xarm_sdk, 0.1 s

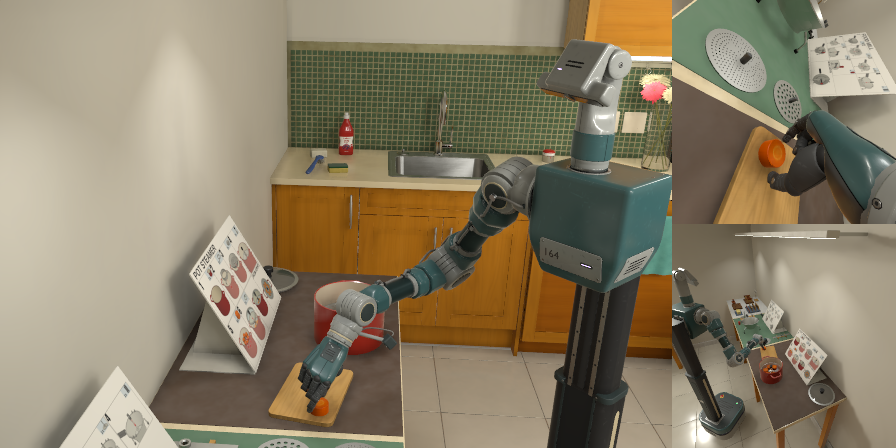R 443 -344 40, 17 -26 -95, 88 48 3, 32, tips 15 14 124, 15 79 125, 6 44 74, -10 40 66, -21 39 59. Base. Camera 1199 650 912, -59 -73 -34, -78 62 2
arm.set_servo_cartesian([442.5, -343.8, 39.6, 178.4, 17.8, 118.0])
arm.set_gripper_position(286)
arm.move_thumb(15.0, 14.1, 124.2)
arm.move_index(14.5, 79.4, 125.1)
arm.move_middle(6.3, 43.6, 74.0)
arm.move_ring(-9.8, 39.9, 65.6)
arm.move_little(-21.4, 39.2, 59.4)
base.move(0.0, 0.0, 0.0)

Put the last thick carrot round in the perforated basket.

arm.set_servo_cartesian([442.9, -344.3, 36.5, 178.4, 17.9, 117.9])
arm.set_gripper_position(288)
arm.move_thumb(15.1, 13.8, 124.2)
arm.move_index(14.6, 79.6, 125.1)
arm.move_middle(6.3, 43.6, 74.1)
arm.move_ring(-9.8, 39.9, 65.8)
arm.move_little(-20.8, 39.5, 58.6)
